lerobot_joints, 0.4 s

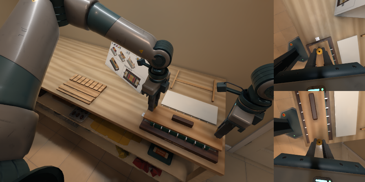R joints 90 51 -86 134 -88 92 -160, 441 -223 106, 0 0 -100, 89 -46 0, 25. L joints 112 21 -114 118 -78 67 159, 488 53 107, 0 0 -100, 93 -36 0, 25. Torso joints 696. Base. Camera 133 22 563, 67 20 -72, 29 -96 0
{"right_j1.pos": 89.6, "right_j2.pos": 51.2, "right_j3.pos": -86.5, "right_j4.pos": 134.3, "right_j5.pos": -88.2, "right_j6.pos": 92.3, "right_j7.pos": -159.5, "right_grip.pos": 20, "left_j1.pos": 112.2, "left_j2.pos": 21.1, "left_j3.pos": -114.2, "left_j4.pos": 118.4, "left_j5.pos": -78.2, "left_j6.pos": 66.9, "left_j7.pos": 159.4, "left_grip.pos": 20, "t1.pos": 696.0, "forward.pos": 0.0, "left.pos": 0.0, "turn_left.pos": 0.0}

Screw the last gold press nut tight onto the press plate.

{"right_j1.pos": 88.8, "right_j2.pos": 51.7, "right_j3.pos": -86.7, "right_j4.pos": 134.7, "right_j5.pos": -89.2, "right_j6.pos": 92.4, "right_j7.pos": -166.4, "right_grip.pos": 12, "left_j1.pos": 111.9, "left_j2.pos": 21.5, "left_j3.pos": -115.2, "left_j4.pos": 118.5, "left_j5.pos": -79.1, "left_j6.pos": 66.2, "left_j7.pos": 164.3, "left_grip.pos": 12, "t1.pos": 696.0, "forward.pos": 0.0, "left.pos": 0.0, "turn_left.pos": 0.0}
